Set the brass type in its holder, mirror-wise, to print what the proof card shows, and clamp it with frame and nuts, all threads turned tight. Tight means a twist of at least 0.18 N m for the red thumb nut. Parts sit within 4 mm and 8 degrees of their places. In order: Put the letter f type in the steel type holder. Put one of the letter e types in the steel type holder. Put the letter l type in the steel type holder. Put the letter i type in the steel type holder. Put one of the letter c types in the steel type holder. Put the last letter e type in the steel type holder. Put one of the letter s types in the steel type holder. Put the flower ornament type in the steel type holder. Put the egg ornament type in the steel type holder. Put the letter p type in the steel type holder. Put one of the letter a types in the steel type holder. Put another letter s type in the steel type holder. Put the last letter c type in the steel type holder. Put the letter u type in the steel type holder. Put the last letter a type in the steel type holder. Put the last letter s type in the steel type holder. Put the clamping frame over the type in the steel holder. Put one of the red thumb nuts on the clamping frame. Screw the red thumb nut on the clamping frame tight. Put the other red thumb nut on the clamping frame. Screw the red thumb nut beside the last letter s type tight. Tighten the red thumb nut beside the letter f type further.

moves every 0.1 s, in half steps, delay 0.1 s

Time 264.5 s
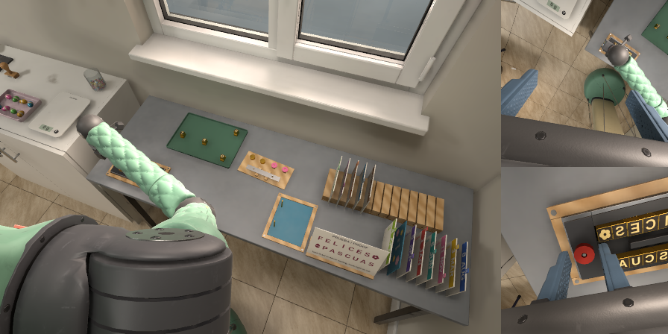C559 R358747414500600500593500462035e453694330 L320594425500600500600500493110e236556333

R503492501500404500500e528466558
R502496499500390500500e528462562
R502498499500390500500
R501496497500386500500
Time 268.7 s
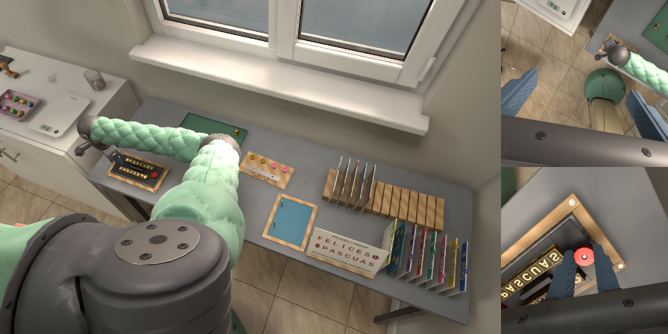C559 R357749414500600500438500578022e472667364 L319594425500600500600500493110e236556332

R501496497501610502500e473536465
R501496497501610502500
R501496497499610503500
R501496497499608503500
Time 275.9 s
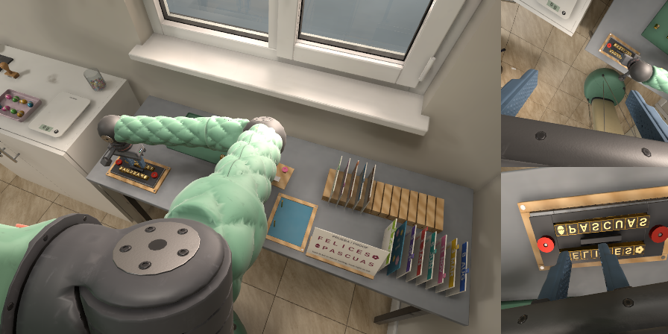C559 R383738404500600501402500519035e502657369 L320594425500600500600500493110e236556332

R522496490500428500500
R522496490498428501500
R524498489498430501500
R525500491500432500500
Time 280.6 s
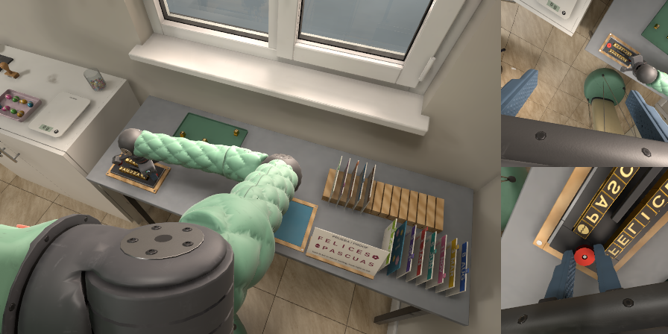C559 R396748399500600500466500594025e512674351 L320594425500600500600500493110e236557332

R503500498501616502500
R506500499500616500500
R502500496500614500500e459550445
R502500496500608500500
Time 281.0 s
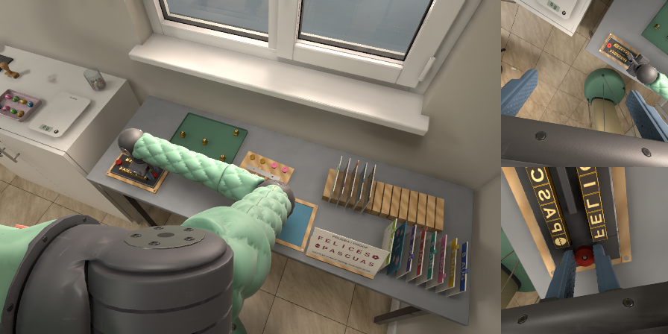C559 R395748399500600501547499588024e507686338 L319594425500600500600500493110e236557332

R502500496500570500500
R501500497498528501500
hold
R501500497
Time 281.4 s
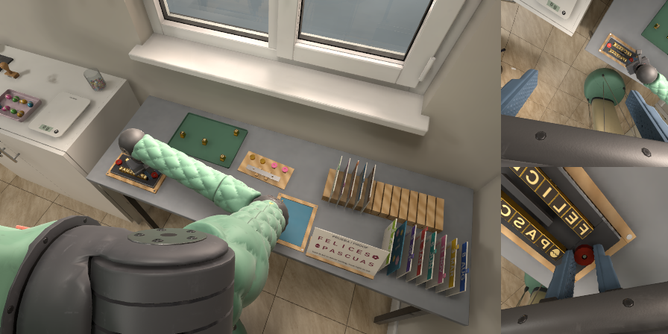C559 R396748399500600500579500561024e503692330 L320594425500600500600500493110e236557332

R501500497500506500500
R501500497500530500500
R501500497501550502500
R499500498501538502500
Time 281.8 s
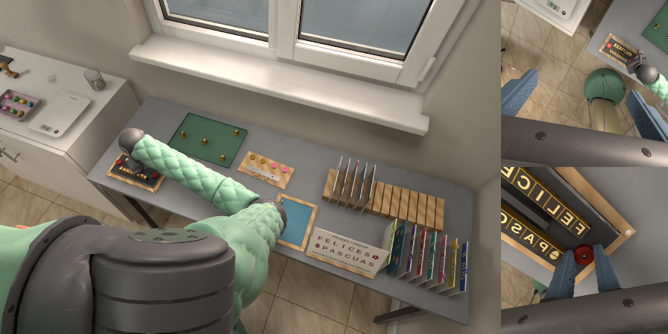C559 R396749399500600500587500549023e501694328 L320594425500600500600500493110e236557332

hold
R499498498500506500500
hold
hold
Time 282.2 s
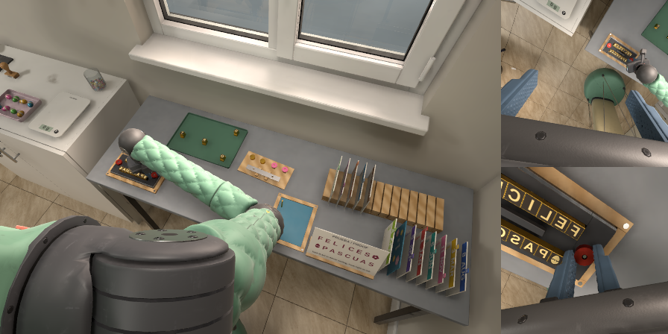C559 R396749399501600500592499539023e499696325 L320594425500600500600500493110e236557332

R499498498501530502500
R501498497501554502500
R500498496501544502500
Re484502500
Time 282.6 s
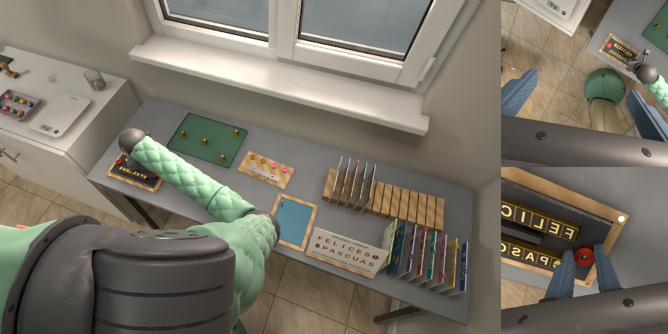C559 R396749399500600501598500517024e497698322 L319594425500600500600500493110e236557332

R499498498498504501500
R499498498498502501500
R499498498500506500500
R499498498501530502500
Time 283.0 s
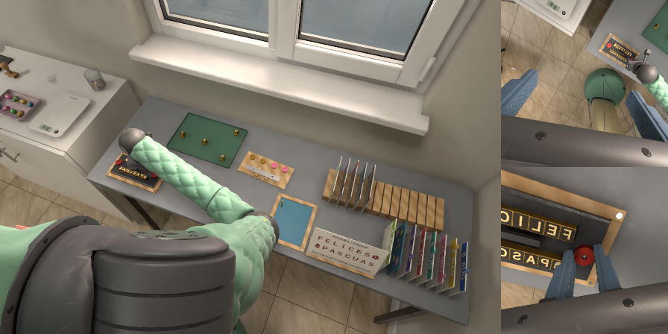C559 R396749399500600500599500514024e496699321 L320594425500600500600500493110e236556332

R499498498501556502500
R500498496501570502500
R498498497501568502500
R499498498501544502500
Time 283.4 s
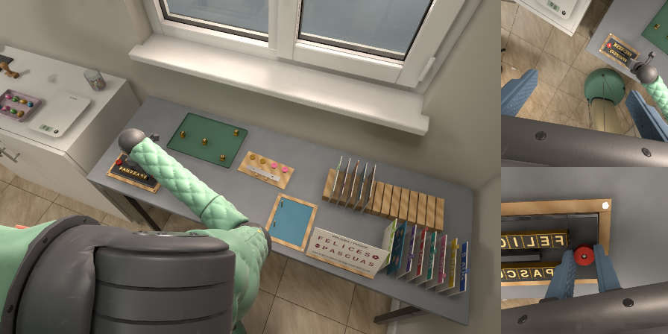C559 R396749398500600501597500474023e491702315 L319594425500600500600500493110e236556332

hold
hold
hold
R500498500500502500513
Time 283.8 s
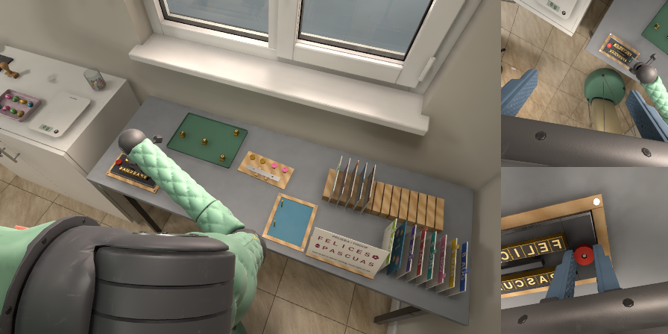C559 R396749398500600501593500463022e487704311 L320594425500600500600500493110e236556333

hold
hold
hold
R502494499
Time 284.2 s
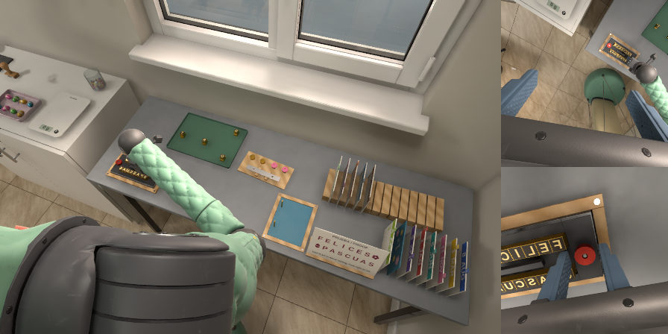C559 R396749399501600500593500462035e487704311 L320594425500600500600500493110e236556332

R501476497e497494515
R498454497501500502540
R491432496500500500540
R479420491500500500540
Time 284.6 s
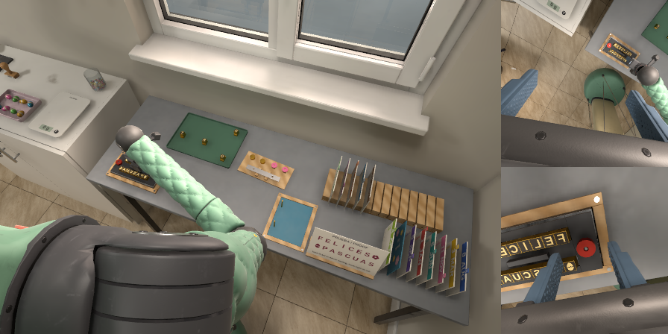C559 R395743398500600501593500462067e488704312 L320594425500600500600500493110e236556332

R463420487500500500535
R451426482
R443428482e446488531
R441430481e444486532
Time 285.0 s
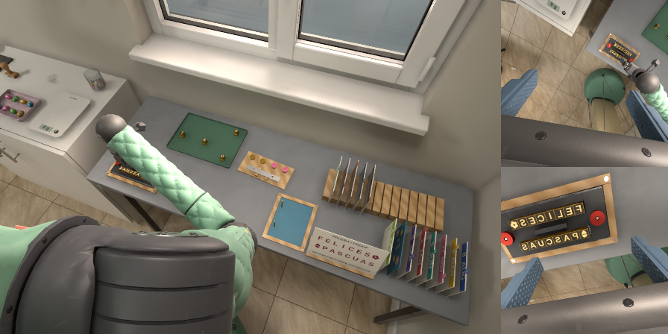C559 R386726396500600501593500462110e481703315 L319594425500600500600500493110e236556332

R443434482
R445438481
R456448484
R470462487
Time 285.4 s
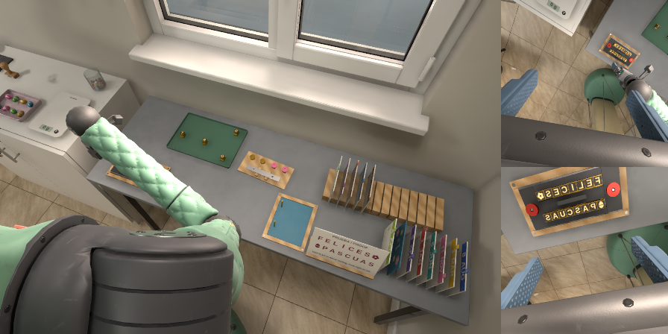C559 R373712392500600501593500462110e468701320 L320594425500600500600500493110e236556333

R484478493
hold
hold
hold
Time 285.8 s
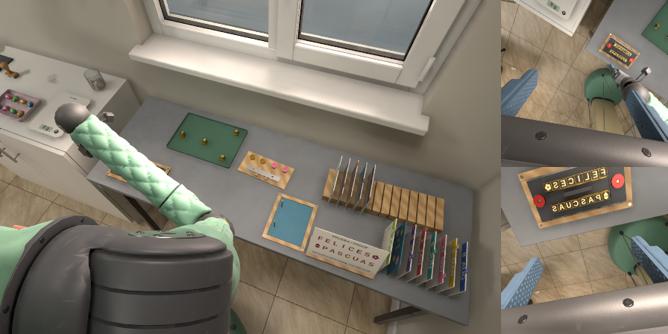C559 R371710391500600501593500462110e466700321 L320594425500600500600500493110e236556333

hold
hold
hold
R501496497
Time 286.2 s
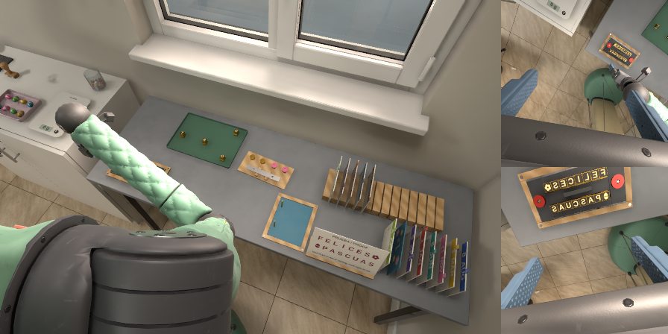C559 R371710391500600501593500462110e466700321 L320594425500600500600500493110e236556333

hold
hold
hold
hold
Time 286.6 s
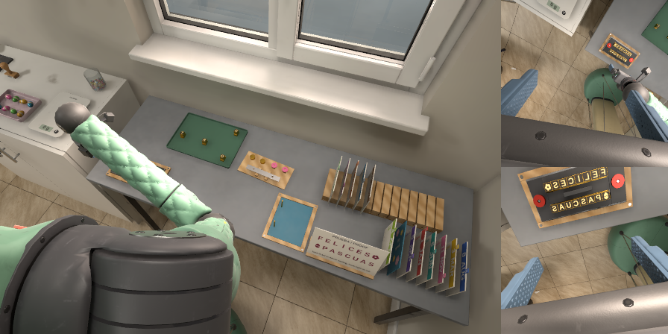C559 R370710391500600501593500462110e466700321 L319594425500600500600500493110e236556333

done
